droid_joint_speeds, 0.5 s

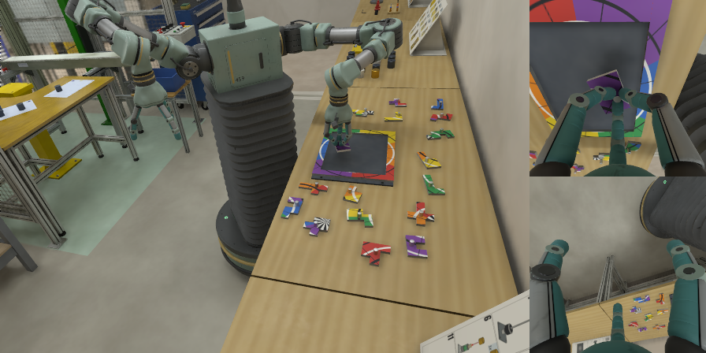R joints -10 133 9 118 -76 81 95, 361 -376 1080, 0 0 -100, 0 100 0, 142, tips 0 -82 147, 71 41 147, -71 41 147. L joints 98 44 -106 118 -118 94 -52, 434 197 894, 0 0 -100, -13 -99 0, 7, tips 0 11 146, 10 -6 146, -10 -6 146. Torso joints 335. Base. Camera 1393 -356 1578, -77 21 -60, 34 93 -11

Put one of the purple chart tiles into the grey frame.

[0.00, 0.00, 0.00, 0.00, 0.00, 0.00, 0.00, 0.00, 0.000, 0.000, 0.000, 0.000, 0.000, 0.000, 0.000, 0.000, 0.000, -0.09, -0.28, -0.04, -0.23, 0.01, -0.11, -0.37, 1.00, 0.000, 0.000, 0.000, 0.000, 0.000, 0.000, 0.000, 0.000, 0.000, 0.000, 0.000, 0.000, 0.000]
